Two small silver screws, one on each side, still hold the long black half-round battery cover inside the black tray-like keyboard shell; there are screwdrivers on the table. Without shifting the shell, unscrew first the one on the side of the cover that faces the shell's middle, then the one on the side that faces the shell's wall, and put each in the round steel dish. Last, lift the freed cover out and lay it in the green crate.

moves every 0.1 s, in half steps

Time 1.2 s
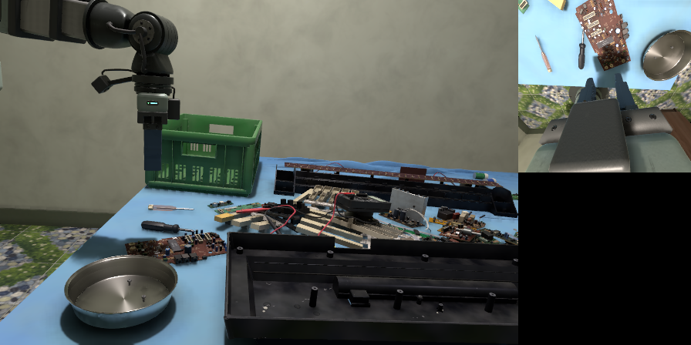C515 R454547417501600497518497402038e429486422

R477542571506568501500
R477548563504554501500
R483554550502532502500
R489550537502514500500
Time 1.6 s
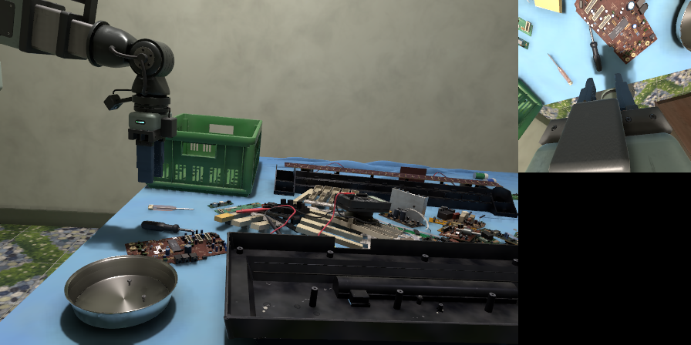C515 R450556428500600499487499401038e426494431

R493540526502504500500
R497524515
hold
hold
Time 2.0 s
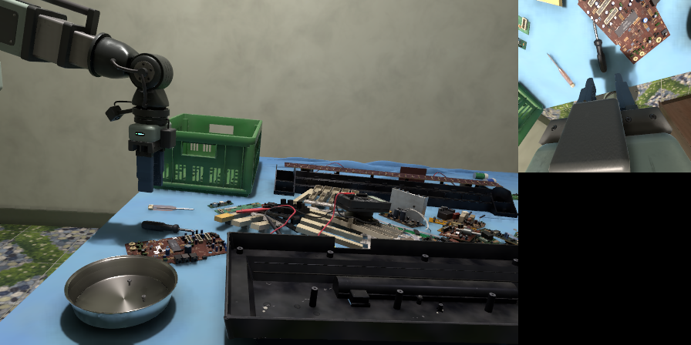C515 R449562431500600500485500401038e425498434

hold
hold
R498518500500500500497
R496536503500500500496
R497550505
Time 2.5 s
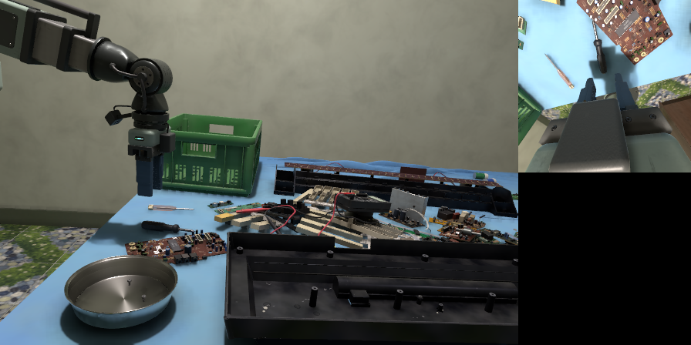C515 R449565431500600500485500401038e424501434

R499554504
R499558504500500500497
R497558505
R497550505500500500497
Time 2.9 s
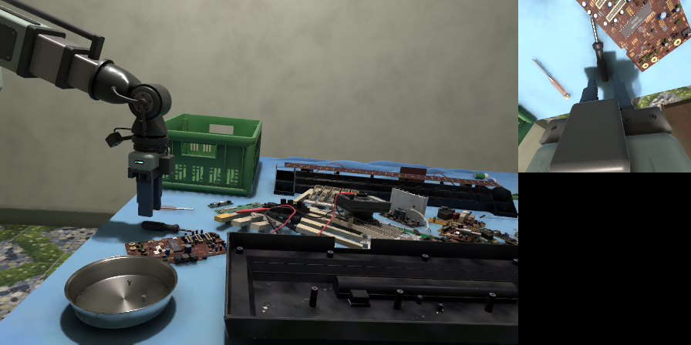C515 R448575432500600500485500401031e425511435

R498538502
R500532500
R500524500
R500514500
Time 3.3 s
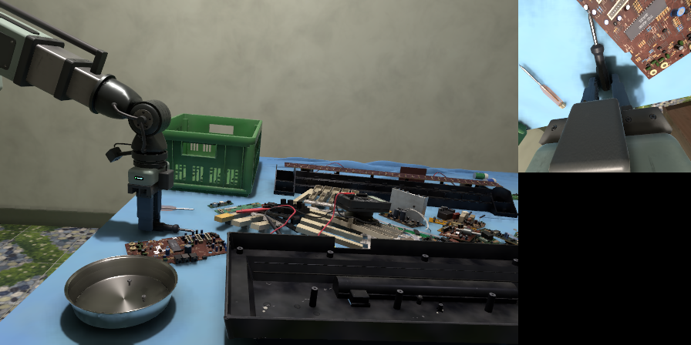C515 R448584433500600500485500401028e425517435

hold
hold
R500500500500500500497
R500500500500500500496
hold
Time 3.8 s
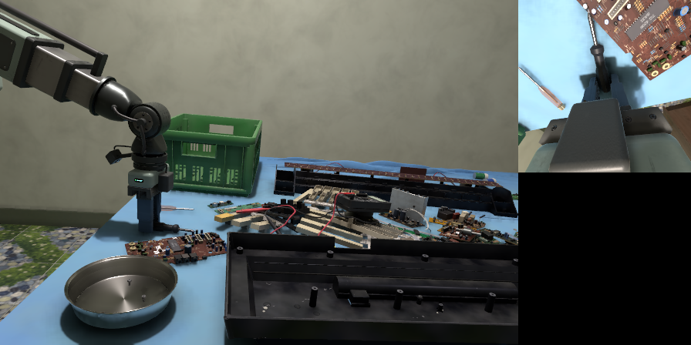C515 R448585433500600500485500401024e425518435

hold
R500500500500500500497
hold
R500500500500500500497
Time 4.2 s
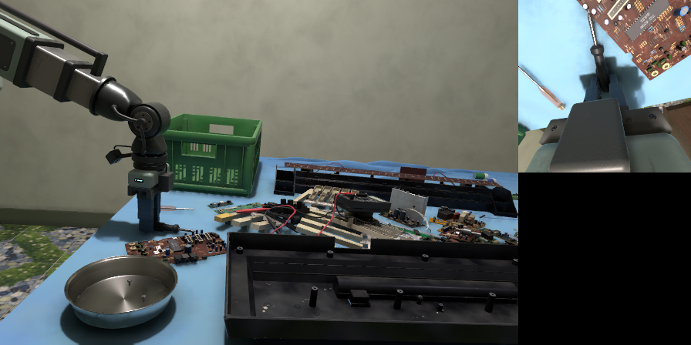C515 R448585433500600500485500401019e425518435

hold
hold
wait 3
R498478500
R500456498
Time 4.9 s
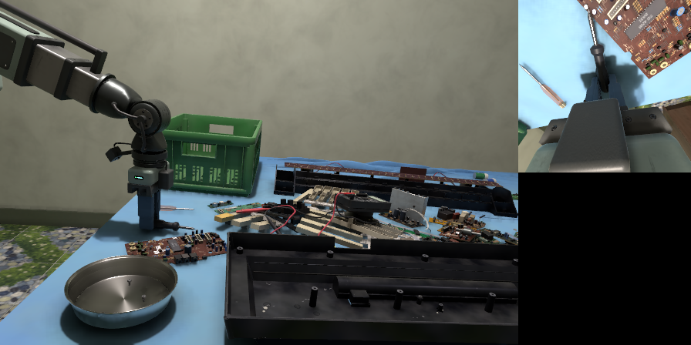C515 R448582433500600500485500401019e425516435

R510436490500498502500
R527430479501496504500
R546430463501492506500
R562436450499490508500
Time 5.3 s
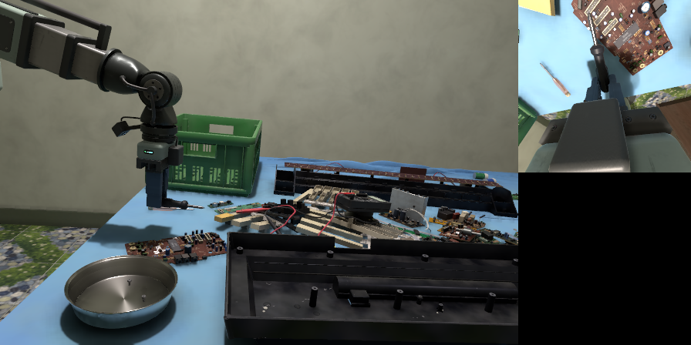C515 R453569429498600501488500401019e430505431

R573442442500490510500
R574450439500490510500
R577460435500490512500
R579472432501490514500
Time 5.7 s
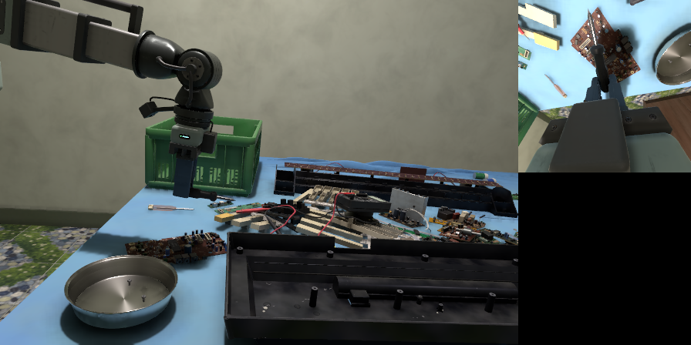C515 R470558415489599500496500400019e450497421

R581488430499492516500
R582496426499492516500
R578502429499494516500
R580504426499494516500
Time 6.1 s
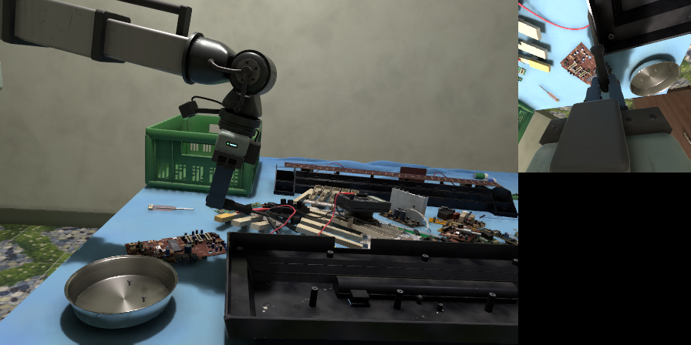C515 R487557400477597499501499400019e473497408

R580504426499494516500
R580506426499492516500
R575510433499494518500
R568518441500496520500
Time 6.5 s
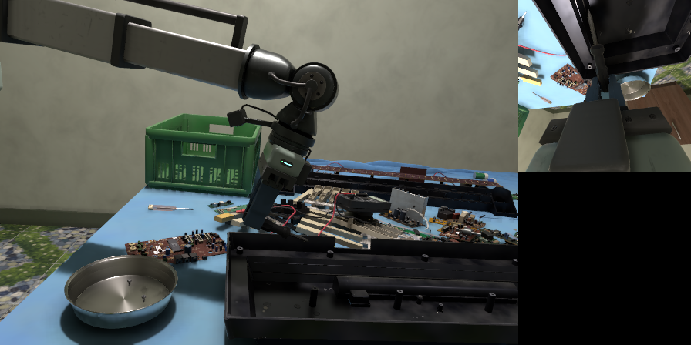C515 R503559386465594498506500400019e496500395

R552536460500496520500
R535552481500498520500
R518550497499500518500
R512538500499500514500
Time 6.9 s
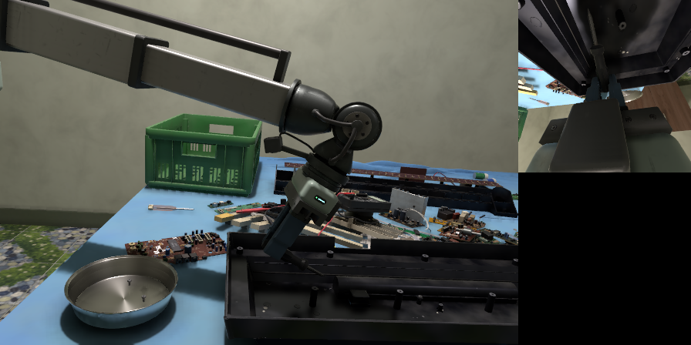C515 R509568382452588497507500400019e512512390

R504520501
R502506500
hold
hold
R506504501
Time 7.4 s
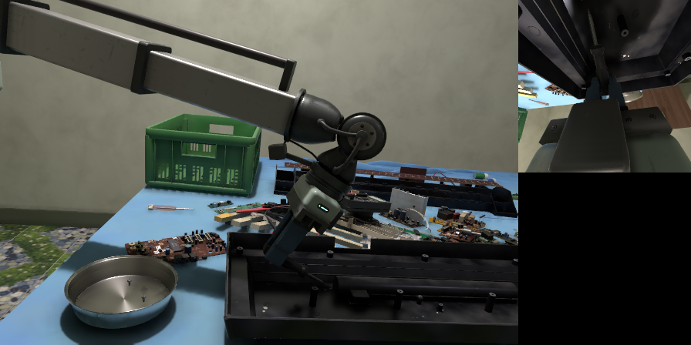C515 R510570382450587496507500400019e515515390

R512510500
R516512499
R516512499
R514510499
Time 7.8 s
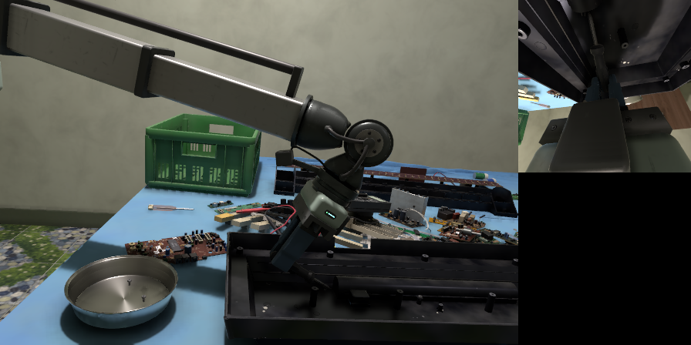C515 R513572382450587496507500400019e517517390

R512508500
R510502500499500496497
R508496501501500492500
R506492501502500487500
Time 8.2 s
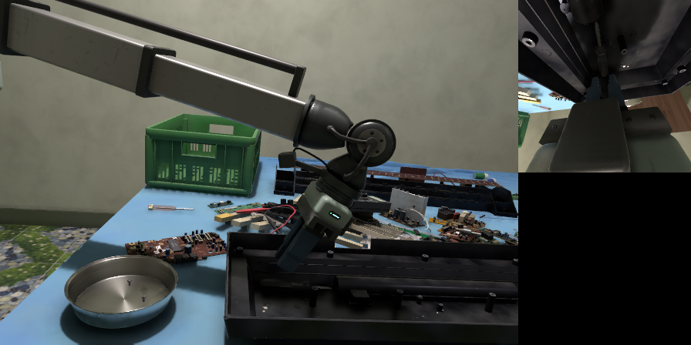C515 R515572382454589497507500400015e518517390

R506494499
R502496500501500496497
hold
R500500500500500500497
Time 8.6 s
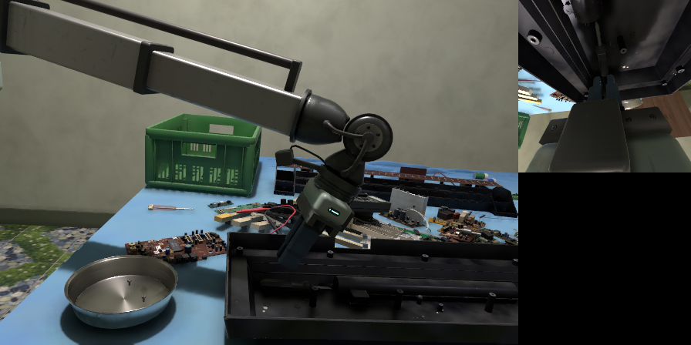C515 R515572382456590497507500400008e517515390

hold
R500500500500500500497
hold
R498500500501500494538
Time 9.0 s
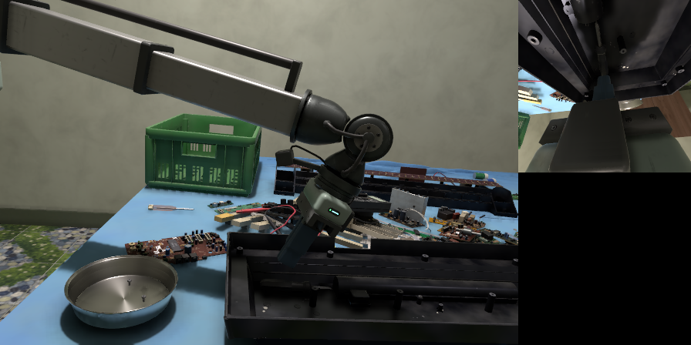C515 R515572382457590497507500400000e517515390

R494498499500500480500
R486496499501500461500
R482494499503500449500
R484494501503500449500
